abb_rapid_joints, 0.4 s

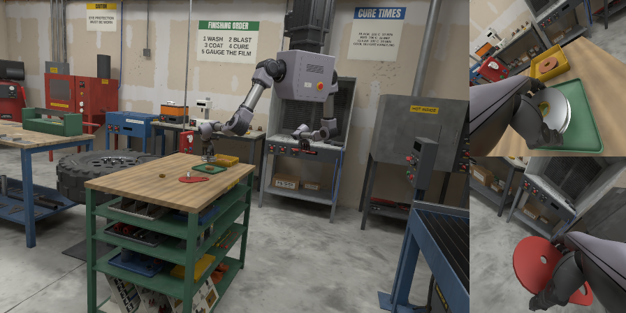R joints -6 14 88 -23 -61 65, 423 -449 106, 3 -5 -100, 59 -80 6, 96, tips 15 -5 124, 27 116 118, 5 104 126, -16 103 123, -40 103 102. L joints -10 28 97 50 -59 -39, 390 362 88, -6 0 -100, -81 59 5, 93, tips 15 -5 124, 27 -114 119, 5 -113 122, -16 -109 120, -40 -103 102. Torso joints 700. Base. Camera -1366 1191 536, 85 -49 -21, -48 -87 9
T_ROB_R: MoveAbsJ [-5.8,13.7,88.2,-22.6,-61.1,65.2], vmax, fine, tool0;
T_ROB_R: g_MoveTo 96.0;
T_ROB_R: Set_thumb [15.0,-4.8,123.9];
T_ROB_R: Set_index [27.1,116.4,118.2];
T_ROB_R: Set_middle [5.0,104.3,125.5];
T_ROB_R: Set_ring [-15.8,103.1,123.0];
T_ROB_R: Set_little [-39.9,102.9,102.5];
T_ROB_L: MoveAbsJ [-9.7,27.6,96.9,50.0,-59.5,-39.2], vmax, fine, tool0;
T_ROB_L: g_MoveTo 93.1;
T_ROB_L: Set_thumb [14.8,-5.2,124.4];
T_ROB_L: Set_index [26.8,-113.6,119.1];
T_ROB_L: Set_middle [5.0,-112.9,121.9];
T_ROB_L: Set_ring [-16.4,-109.0,120.3];
T_ROB_L: Set_little [-39.9,-102.9,102.3];
Set_torso [700.4];
Set_base [0.0,0.0,0.0];

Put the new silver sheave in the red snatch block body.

T_ROB_R: MoveAbsJ [-5.6,13.6,88.3,-22.8,-61.2,65.1], vmax, fine, tool0;
T_ROB_R: g_MoveTo 84.7;
T_ROB_R: Set_thumb [13.5,19.2,124.9];
T_ROB_R: Set_index [29.1,100.0,124.3];
T_ROB_R: Set_middle [5.0,86.2,126.4];
T_ROB_R: Set_ring [-17.8,96.1,125.0];
T_ROB_R: Set_little [-40.4,102.5,102.7];
T_ROB_L: MoveAbsJ [-21.8,45.1,97.2,70.2,-47.2,-45.2], vmax, fine, tool0;
T_ROB_L: g_MoveTo 77.7;
T_ROB_L: Set_thumb [17.2,-44.0,117.9];
T_ROB_L: Set_index [25.9,-95.8,124.2];
T_ROB_L: Set_middle [5.0,-100.8,123.9];
T_ROB_L: Set_ring [-16.4,-102.0,122.3];
T_ROB_L: Set_little [-40.3,-102.4,102.5];
